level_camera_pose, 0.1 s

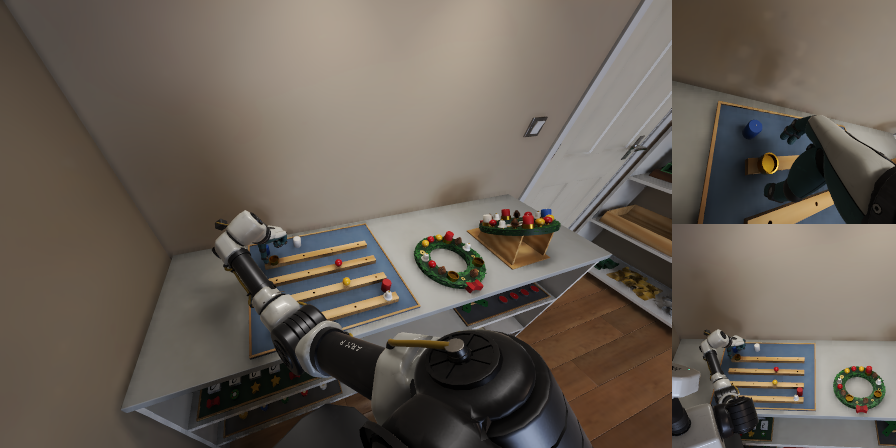R -214 572 555, 0 100 0, 24 0 97, 71, tips 15 4 125, 24 89 126, 7 90 125, -10 40 66, -21 39 59. Base. Camera 1473, 1 62 78, 100 -2 0
R447643389500600500524500597071t500500500i500500500m500500500r500500500l500500500 B500500500

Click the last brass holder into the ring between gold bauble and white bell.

R447644389500600500524500597066t500506500i500495500m500494500l501500500
